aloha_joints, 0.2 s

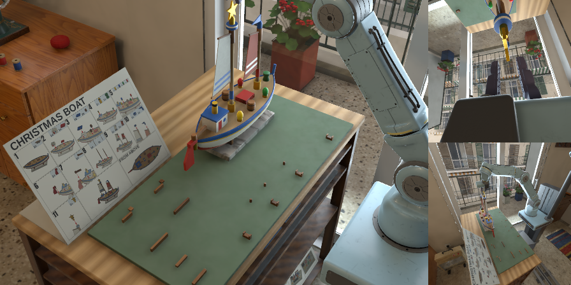R joints 1 34 -2 50 -64 116 -133, 634 -106 486, 0 -45 -90, 100 -2 1, 25. Torso joints 575. Base. Camera -31 942 1054, 44 -62 -65, -82 -57 0
[0.017, 0.588, -0.041, 0.868, -1.117, 2.028, -2.322, 0.34, 0.575, 0.000, 0.000, 0.000]

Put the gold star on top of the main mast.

[0.006, 0.519, -0.062, 0.901, -1.146, 2.082, -2.377, 0.90, 0.575, 0.000, 0.000, 0.000]
